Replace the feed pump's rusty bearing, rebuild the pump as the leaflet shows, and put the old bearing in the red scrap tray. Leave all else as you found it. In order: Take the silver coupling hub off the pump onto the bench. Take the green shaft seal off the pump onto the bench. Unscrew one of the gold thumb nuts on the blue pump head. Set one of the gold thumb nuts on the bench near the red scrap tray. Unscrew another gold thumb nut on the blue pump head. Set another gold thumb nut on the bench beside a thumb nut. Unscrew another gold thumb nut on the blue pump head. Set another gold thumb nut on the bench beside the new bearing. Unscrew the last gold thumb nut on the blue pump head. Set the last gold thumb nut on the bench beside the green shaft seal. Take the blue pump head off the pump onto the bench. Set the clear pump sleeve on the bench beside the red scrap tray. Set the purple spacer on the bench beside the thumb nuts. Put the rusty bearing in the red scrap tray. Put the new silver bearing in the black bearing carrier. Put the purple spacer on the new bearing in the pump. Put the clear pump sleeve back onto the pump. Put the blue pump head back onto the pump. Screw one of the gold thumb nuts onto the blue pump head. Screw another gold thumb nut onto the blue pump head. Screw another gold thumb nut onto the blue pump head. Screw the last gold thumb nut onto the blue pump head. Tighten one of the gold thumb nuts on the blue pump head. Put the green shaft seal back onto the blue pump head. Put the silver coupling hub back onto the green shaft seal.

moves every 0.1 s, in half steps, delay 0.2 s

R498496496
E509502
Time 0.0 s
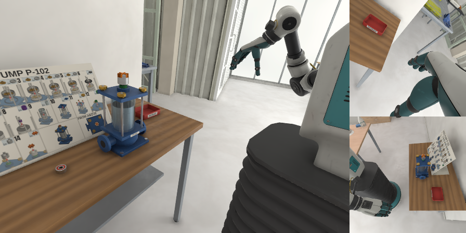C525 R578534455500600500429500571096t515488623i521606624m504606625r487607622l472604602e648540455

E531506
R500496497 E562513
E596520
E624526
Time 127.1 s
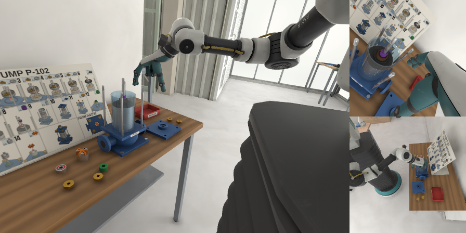C525 R480550423499600501409499540096t515487623i524606624m507606625r490540566l478539560e585509406

R434458469
R442468479
R455484486
R469500490
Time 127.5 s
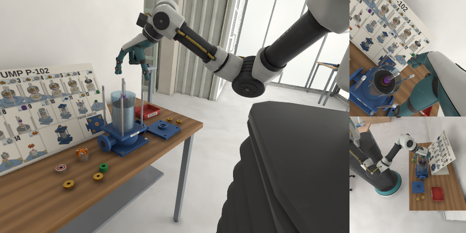C525 R466540416499600500408499540096t515487623i524606624m507606625r490540566l478539560e561528392

R485524493
R497544497
R501560498
R501566498
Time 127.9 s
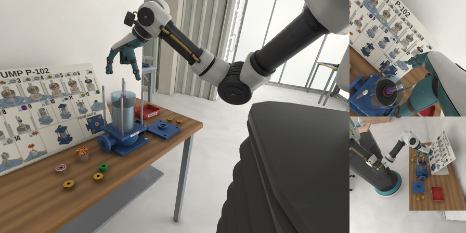C525 R460543415500600500408500540096t515487623i524606624m507606625r490540566l478539560e549532384

R501562496
R503552497
R503536497
R501524498
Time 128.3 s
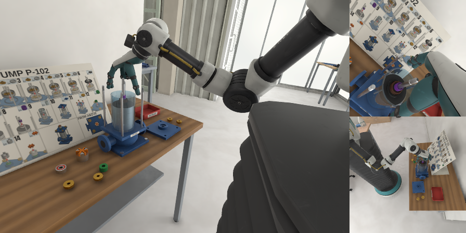C525 R460556415500600500408500540096t515487623i524606624m507606625r490540566l478539560e552537380

hold
R500500497
R500496497
hold
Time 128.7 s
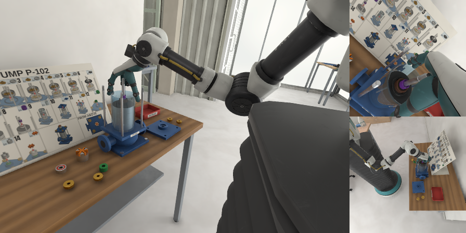C525 R460561415500600500408500540096t515487623i524606624m507606625r490540566l478539560e554538378

hold
Rt500511501i500485501m500489500
Rt500512501i500484501m500488500
Rt500514501m500488500
Rt501503502i500500501m500501500
Rt501506502i499497501m500500501r500500498l501501499
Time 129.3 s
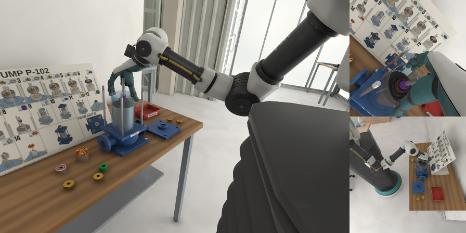C525 R460561415500600500408499540089t514492623i524595625m506597625r490540566l478539560e554538378

Rt500508501i499492501m500496500r500500497l501501497
Rt500511502r500500497
R501494498t500512502i500491501m500494500r500500497l501500497
R501484498t500512501i500490501r500500497
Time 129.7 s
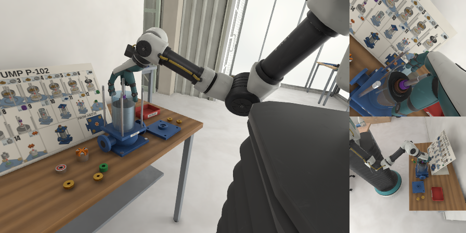C525 R460561415500600500408499540083t515497625i523594625m506595626r490540564l479540558e554538378

R501470498r500500497l500500498
R500450497r500500497l500500498
R501438496
R501430496r500501497l500501498
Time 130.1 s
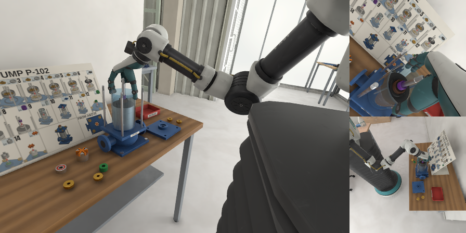C525 R460557415499600501408499540081t514498625i524594626m507594626r490540560l479540555e553538379

R503428497
R501426498
R501426498498500499500r499501499l500501498
R501428498
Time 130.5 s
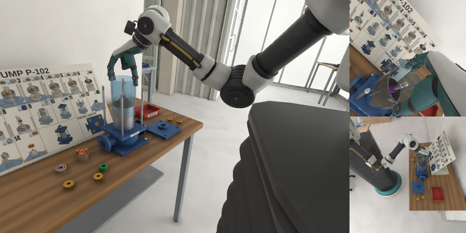C525 R460544415499600501409499540081t514498625i524594626m507594626r490541557l479541552e551534383

R503428497
R501428496t501511502r500502499
R500426497
R500428497
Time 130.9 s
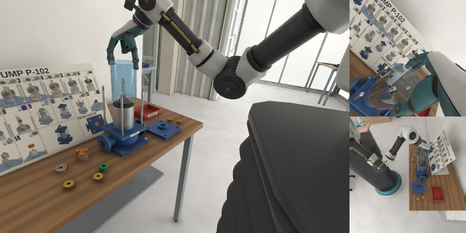C525 R460530415500600500409500540081t514498625i524594626m507594626r490542556l478542551e546529387

R501430498
R503438497
R503446497
R501460496
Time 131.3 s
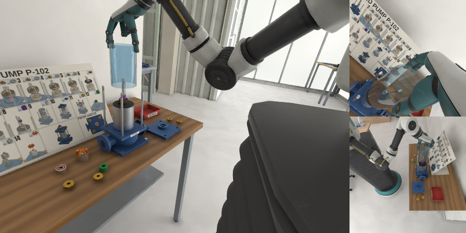C525 R460519415500600500409500540082t514497625i524593626m507594626r490543556l478542551e539524389

R500472497
hold
hold
R503496497
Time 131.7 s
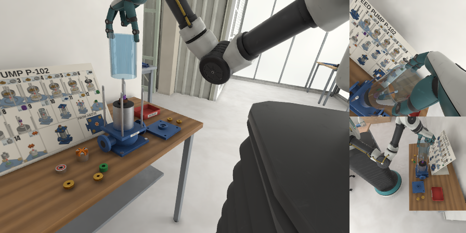C525 R460511415500600500409500540082t514497625i524593626m507594626r490543556l478542551e535520389

hold
hold
R502486507
R502478520
R501468540
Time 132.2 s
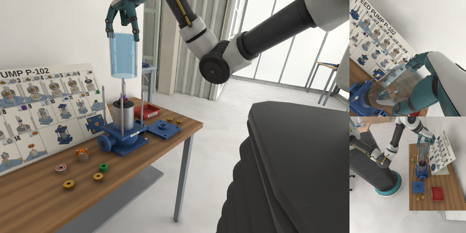C525 R460510415500600500409500540082t514497625i524593626m507594626r490543556l478542551e535520390

R501468552502500501500i498491501
R503472575t502511501
R504484586
R505508592
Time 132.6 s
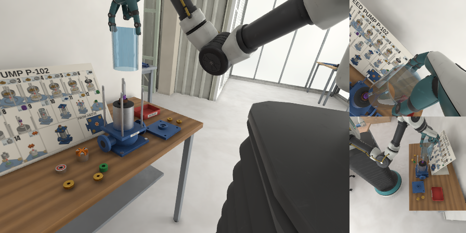C525 R460505424500600500409500540082t514497625i524593626m506594626r490543556l478542551e535515394

R504536586
R503564572
R503582559t499511502
R503596544
